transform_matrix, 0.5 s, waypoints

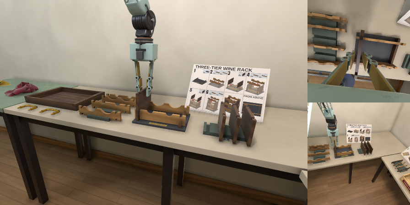R 851 -200 146, 0 0 -100, 2 -100 0, 32. Base. Camera 80 -531 377, 89 32 -33, 34 -94 1
matrix: 1.000 0.018 -0.003 0.851 0.018 -1.000 0.001 -0.200 -0.003 -0.001 -1.000 0.146; gripper: 0.032
base: 0.000 0.000 0.000

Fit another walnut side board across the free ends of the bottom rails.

matrix: 1.000 0.018 -0.003 0.849 0.018 -1.000 0.001 -0.213 -0.003 -0.001 -1.000 0.214
